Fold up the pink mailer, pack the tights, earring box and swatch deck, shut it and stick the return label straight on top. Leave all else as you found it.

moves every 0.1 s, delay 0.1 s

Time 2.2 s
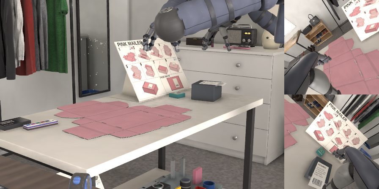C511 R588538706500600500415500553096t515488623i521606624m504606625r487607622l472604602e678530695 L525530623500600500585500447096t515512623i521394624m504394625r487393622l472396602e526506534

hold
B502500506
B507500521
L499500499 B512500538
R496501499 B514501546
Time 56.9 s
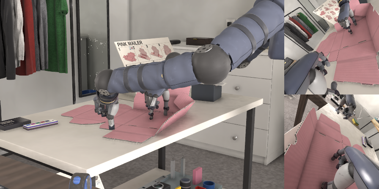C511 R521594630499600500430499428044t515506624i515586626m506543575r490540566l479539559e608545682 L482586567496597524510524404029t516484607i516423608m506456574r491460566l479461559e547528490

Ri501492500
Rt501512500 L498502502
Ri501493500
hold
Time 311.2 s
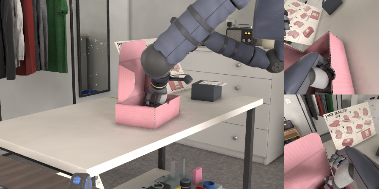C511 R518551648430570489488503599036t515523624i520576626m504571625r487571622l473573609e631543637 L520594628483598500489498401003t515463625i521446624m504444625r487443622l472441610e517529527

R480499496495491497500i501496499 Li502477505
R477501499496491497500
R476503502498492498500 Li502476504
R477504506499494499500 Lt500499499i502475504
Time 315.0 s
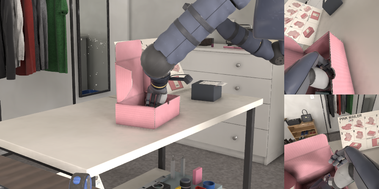C511 R526538642438573472460502592033t515523624i521571625m504571625r487571622l473574609e638537649 L520594628483599501489499401003t515463624i521446625m504444625r487443622l472441610e517529527

R488499520501515501500t500501500m500499500
R488507522501516501500t501508498i499495499m500498499
R487507522501516501500t500498500i499500500m500499500 Li502480504
R487507522501516501500i500501500 Lt500494499i500495502m500501500
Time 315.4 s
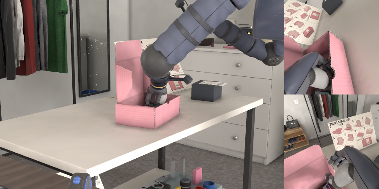C511 R522536650432573487481501598025t515528623i521567625m504569624r487570622l473572609e631538646 L520594628483599501489499401004t515463624i521444624m504444625r487443622l472441610e517529527

R487507521501516501500 Lt501489497i500502500m500502499
R491505514500511501500t500498501e488499495 Lt501485495i500504499m500503499
R496503506500504500500 Lt501488496
Lt501495498i500500501
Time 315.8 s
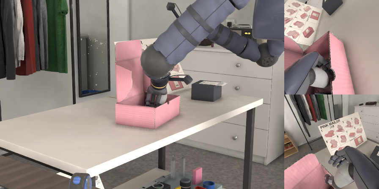C511 R518538657430572500500500600030t515524624i521569625m504570625r487570622l473572609e624538642 L520594629483599501489499401000t515457623i521448623m504446624r487443622l472441610e517530527

Lt501498499i500498501m500499500
Lt501500500m500499501
Lt501500500i500497502
R498501500 Lt501499500i500497502
R498501499
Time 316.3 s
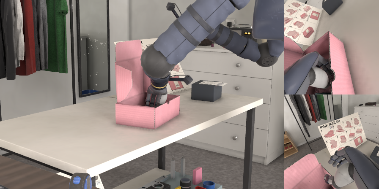C511 R518538657430572500500500600030t515524624i521569625m504570625r487570622l473572609e624538642 L521594629483599501489499401000t514458623i520448623m504446625r487443622l472441610e517530527

Lt501500500m500499500
Lt501501500
Li501496502
Lt501502501i501495502
R499505501t500503499r500498500l500497500 Lt501499500i501496501
R499514501t501512497i500495499m500498499 Lt501498499i500497501
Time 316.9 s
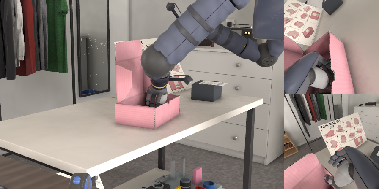C511 R518538657430572500500500600030t515524624i521569625m504570625r487570622l473572609e624538642 L521594629483599501489499401000t514459623i520449623m504446624r487443622l472441610e517530527

R499521501t500504500i500496500m500496500r500496500l500496500
R498522502 Lt501497499i500499501m500501500
R498522501t499499502i500498501m500497501r500495500l500496500 Lt502493498i500500501
R499522501i500497500m500496500 Lt502489497i500502500m500502499
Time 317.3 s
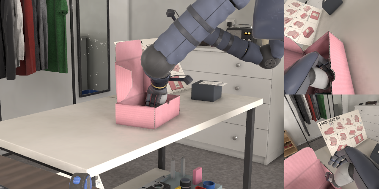C511 R518544657430572500500500600020t516531623i521565625m504567625r487567622l473569610e626540640 L521594629483599501489499401000t514459623i520448623m504445625r487443622l472441610e517530527

R499518501t500508498i500496499m500498500e505502499 Lt502490497
R499510501t500501500i500498500m500498500 Lt502493498i500500501m500501500
Lt502497499i500499501m500499500
Lt502499500i500498502
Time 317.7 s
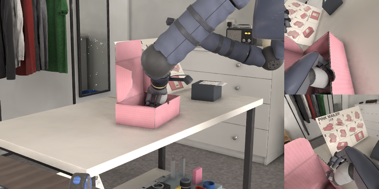C511 R518551657430572500500499600013t515534624i521562625m504563625r487563622l473565610e628541639 L521594629483599501489499401000t514457623i520449623m504447624r487443622l472441610e517530527

Rt500504500i500495500m500495500r500495500l500494500 Lt501500500i501497501m500498500
Rt500505500 Lt501501501i501496502
Rt500505500i500495500m500495500r500494500l500494500 Lt501501501m500499501
Rt500505500i500495500m500495500r500494500l500494500
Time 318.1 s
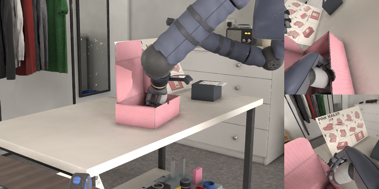C511 R518552657430572500500500600009t515535624i521559625m504559625r487559622l472561610e628541639 L521594629483599501489499401000t514458623i521448623m504445624r487443622l472441610e517529527

Rt500505500i500495500m500495500r500494500l500494500 Li500496502
Rt500501500i500500499m500495500r500495500 Lt501503500
Rt500506498i500495498m500499499r500495500l500495499 Lm500499500
Rt502519492i499488495m501497497
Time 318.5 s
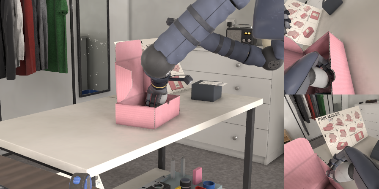C511 R518551657430572500500500600003t515537625i521557626m504554625r487552622l472554610e628541639 L521594629483598501489499401000t514458623i520448623m504445625r487443622l472441610e517529527

Rt504531485i498481492m501494496 Lt501502501
Rt504534482i498477490m501492496 Lt501499500i501496501m500500501
Rt504531483 Lt502496499i501498501m500501500
hold
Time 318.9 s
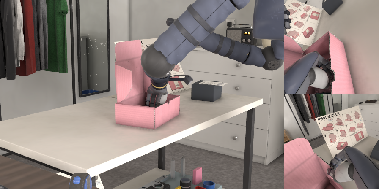C511 R518552657430572500500499600000t516542623i519556626m504553624r487549622l472551609e628541639 L521594629483598501489499401000t514459623i520448623m504445625r487443622l472441610e517530527

Lt501498499i500498501m500500499
Rt503530484m500491496 Lt501498500
R497500498499500500500 Lm500499500
R496500496499502500500 Lt502496499i500499501m500501500
